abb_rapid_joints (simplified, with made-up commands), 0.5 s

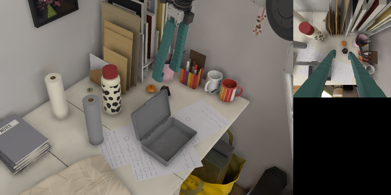R joints -4 31 81 4 61 -28, 1007 91 176, 12 7 -99, 50 -87 0, 75. Torso joints 167. Camera 57 437 946, 71 -20 -68, -25 -97 3
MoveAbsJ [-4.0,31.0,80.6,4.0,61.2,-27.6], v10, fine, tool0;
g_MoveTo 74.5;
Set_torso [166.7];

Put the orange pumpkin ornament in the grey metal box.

MoveAbsJ [-4.7,38.5,76.2,6.4,56.7,-33.3], v300, fine, tool0;
g_MoveTo 61.5;
